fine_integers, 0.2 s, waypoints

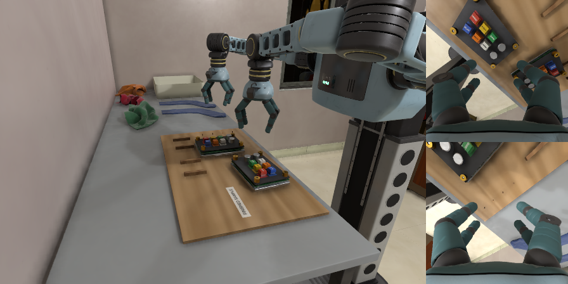R 406 -327 159, 0 0 -100, 76 -65 0, 63, tips 18 -39 131, 19 40 131, -19 40 131, -19 -40 131. L 376 -23 155, -1 -2 -100, 76 -65 1, 65, tips 18 40 131, 19 -41 131, -19 -40 131, -19 39 131. Base. Camera 693 629 403, -25 -89 -39, -96 27 0
40594,-32679,15946,-28539,-13083,-30,6311,1848,-3942,13092,1857,3989,13121,-1857,4002,13105,-1857,-3983,13087,37585,-2270,15542,28398,13110,-193,6536,1826,4009,13107,1857,-4148,13126,-1857,-3975,13087,-1857,3947,13095,0,0,0

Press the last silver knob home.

40590,-33119,15840,-28554,-13100,118,6342,1849,-3966,13092,1857,4030,13090,-1857,4043,13074,-1857,-4024,13087,37477,308,15896,28475,13217,-39,6459,1828,4030,13107,1857,-4008,13144,-1857,-4019,13060,-1857,3994,13068,34,-1,-4
